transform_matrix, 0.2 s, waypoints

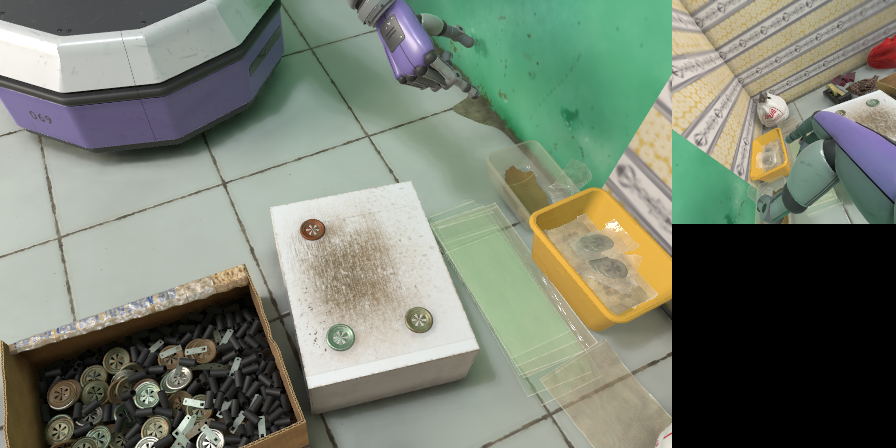R 701 -143 306, 81 36 -46, 33 -93 -13, 49, tips 15 1 122, 15 94 121, 7 36 87, -9 31 78, -18 32 71. Camera 756 -793 816, -21 54 -82, 93 36 0
matrix: 0.482 0.334 0.810 0.701 0.046 -0.933 0.357 -0.143 0.875 -0.135 -0.465 0.306; gripper: 0.049; thumb: 0.015 0.001 0.122; index: 0.015 0.094 0.121; middle: 0.007 0.036 0.087; ring: -0.009 0.031 0.078; little: -0.018 0.032 0.071

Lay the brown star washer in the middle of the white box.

matrix: 0.561 0.179 0.808 0.686 -0.025 -0.972 0.233 -0.181 0.827 -0.151 -0.541 0.279; gripper: 0.036; thumb: 0.015 0.012 0.111; index: 0.015 0.086 0.114; middle: 0.006 0.037 0.088
